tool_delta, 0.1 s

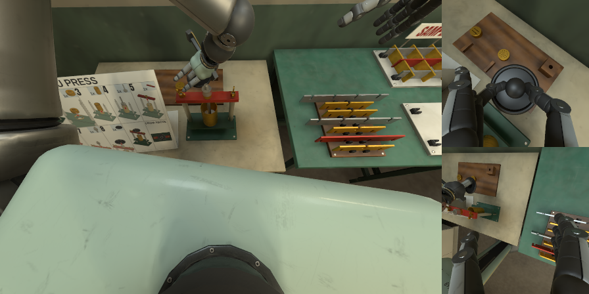R 318 202 362, -36 91 21, 91 29 29, 126, tips 0 -75 145, 23 74 147, 0 74 147, -23 74 147. L -87 429 464, -36 81 46, 79 0 61, 26, tips 0 23 144, 23 -85 142, 0 -21 146, -23 -79 145. Base. Head 9 69. Camera 1347, 0 93 36, 100 0 0

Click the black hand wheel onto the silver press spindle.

R500500500 L513491449495500507485t500476490i500497498m500535482r500501500 B500500500
